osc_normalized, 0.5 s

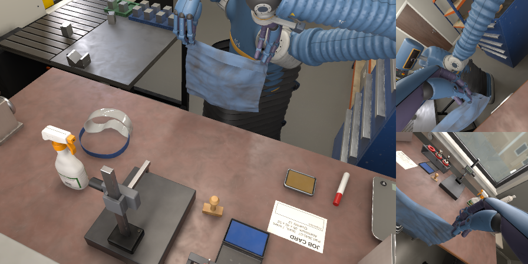R 470 307 291, -3 -3 -100, 74 67 -4, 0, tips 14 32 144, 23 44 142, 7 46 142, -11 42 138. L 305 473 291, 3 2 -100, 77 64 4, 0, tips 14 -35 143, 23 -48 142, 6 -48 141, -11 -43 138. Camera 782 1090 769, -28 -63 -73, -93 37 4

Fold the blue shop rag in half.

[0.000, 0.000, 0.000, 0.000, 0.000, 0.000, 0.99, 0.000, 0.000, 0.000, 0.000, 0.000, 0.000, 0.000, 0.000, 0.000, 0.000, 0.000, 0.000, 0.000, 0.000, 0.000, 0.000, 0.000, 0.000, 1.00, 0.000, 0.000, 0.000, 0.000, 0.000, 0.000, 0.000, 0.000, 0.000, 0.000, 0.000, 0.000]
